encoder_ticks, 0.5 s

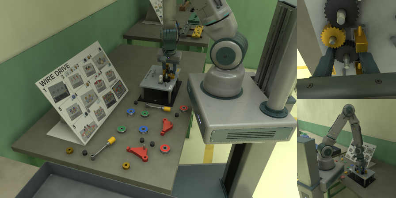R joints 30 31 -26 142 41 4 18, 229 -287 105, -7 -19 -98, 94 -34 0, 41. Torso joints 595. Base. Camera 374 745 677, -3 -81 -58, -100 4 -1
2386,2398,1756,3669,2514,2098,2250,41,595,0,0,2048

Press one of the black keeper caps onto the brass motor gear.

2298,2370,1660,3673,2493,2149,2271,43,595,0,0,2048
